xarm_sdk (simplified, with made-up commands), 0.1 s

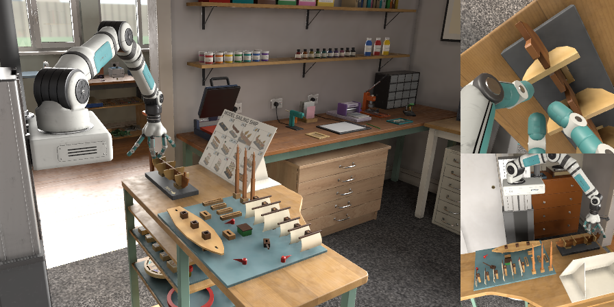R 452 508 117, -1 -1 -100, 15 -99 0, 22, tips 0 -19 147, 112 -37 129, 11 15 147, -11 15 147, -106 -35 135. Base. Camera -27 -1207 703, 42 85 -31, 90 -44 2
arm.set_servo_cartesian([451.8, 508.3, 117.1, 179.7, 0.8, 8.9])
arm.set_gripper_position(116)
arm.move_thumb(0.0, -19.1, 146.7)
arm.move_index(112.2, -36.6, 129.0)
arm.move_middle(10.9, 15.2, 146.7)
arm.move_ring(-11.1, 14.8, 146.9)
arm.move_little(-106.5, -34.7, 134.8)
base.move(0.0, 0.0, 0.0)

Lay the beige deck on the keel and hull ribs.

arm.set_servo_cartesian([449.5, 449.3, 127.4, 179.7, 0.8, 17.8])
arm.set_gripper_position(218)
arm.move_thumb(0.0, -29.8, 146.8)
arm.move_index(112.2, -36.5, 129.2)
arm.move_middle(17.5, 23.8, 146.7)
arm.move_ring(-17.7, 24.4, 146.8)
arm.move_little(-111.5, -36.2, 130.1)
